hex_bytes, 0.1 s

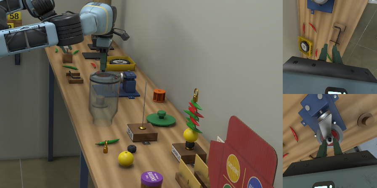R -111 536 1808, 0 100 1, -8 1 -100, 20. L -276 509 1938, 47 87 14, -83 49 -25, 17. Base. Camera 643, 3 33 94, 100 -8 0

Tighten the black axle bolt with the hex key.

7FF8017F9800800800D0C800800800800800800D95800800800
